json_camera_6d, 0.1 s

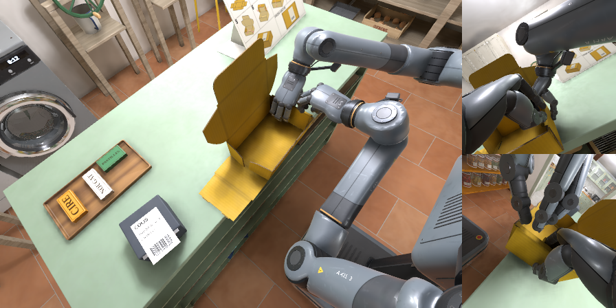R 188 -131 763, 10 48 87, -61 72 -33, 8, tips 17 38 121, 25 62 123, 6 63 123, -14 62 120. L 231 -142 665, -15 4 99, 72 69 8, 5, tips 16 -32 123, 24 -53 126, 6 -53 125, -13 -54 121. Base. Camera 646, -8 -48 -87
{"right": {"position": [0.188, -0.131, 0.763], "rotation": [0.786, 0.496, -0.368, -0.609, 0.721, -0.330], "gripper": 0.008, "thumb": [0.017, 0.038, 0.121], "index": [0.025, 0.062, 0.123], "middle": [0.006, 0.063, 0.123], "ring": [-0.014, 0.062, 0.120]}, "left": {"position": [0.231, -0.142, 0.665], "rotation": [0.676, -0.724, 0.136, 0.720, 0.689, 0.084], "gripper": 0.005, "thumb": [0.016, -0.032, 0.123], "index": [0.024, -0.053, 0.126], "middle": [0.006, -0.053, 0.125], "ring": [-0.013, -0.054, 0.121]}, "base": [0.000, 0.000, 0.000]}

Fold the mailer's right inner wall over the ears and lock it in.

{"right": {"position": [0.189, -0.133, 0.763], "rotation": [0.786, 0.496, -0.368, -0.610, 0.720, -0.330], "gripper": 0.000, "thumb": [0.019, 0.051, 0.116], "index": [0.024, 0.049, 0.119], "middle": [0.006, 0.058, 0.122], "ring": [-0.014, 0.059, 0.119]}, "left": {"position": [0.231, -0.141, 0.665], "rotation": [0.676, -0.724, 0.136, 0.720, 0.689, 0.084], "gripper": 0.000, "thumb": [0.016, -0.036, 0.123], "index": [0.024, -0.051, 0.125], "middle": [0.006, -0.051, 0.125], "ring": [-0.013, -0.052, 0.121]}, "base": [0.000, 0.000, 0.000]}
